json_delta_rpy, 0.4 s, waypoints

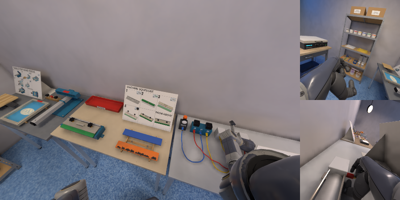R 286 -727 25, 15 -43 -89, -62 -74 26, 13, tips 17 27 106, 17 66 108, 7 44 71, -10 40 62, -22 40 56. L 237 604 341, 77 31 -56, 20 -95 -25, 15, tips 17 -26 106, 17 -68 107, 6 -44 74, -10 -40 66, -21 -39 59. Base. Camera 109 -18 752, 72 -19 -66, -25 -97 0

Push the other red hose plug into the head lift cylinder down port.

{"right": {"position": {"x": -0.1, "y": 1.0, "z": 1.5}, "thumb": {"thumb_x": -0.4, "thumb_y": -0.5, "thumb_z": 0.9}, "index": {"index_x": 0.1, "index_y": -0.3, "index_z": 0.3}, "middle": {"middle_x": -0.7, "middle_y": -0.4, "middle_z": 2.8}, "ring": {"ring_x": 0.0, "ring_y": -0.1, "ring_z": 3.3}, "little": {"little_x": 0.7, "little_y": -0.9, "little_z": 3.5}}, "left": {"index": {"index_x": -0.1, "index_y": 0.6, "index_z": -0.5}, "middle": {"middle_x": 0.0, "middle_y": -0.1, "middle_z": -0.6}, "ring": {"ring_x": 0.0, "ring_y": 0.0, "ring_z": 0.1}, "little": {"little_x": -0.7, "little_y": 0.1, "little_z": 0.0}}, "base": {"forward": 0.0, "left": 0.1, "turn_left": 0.0}}
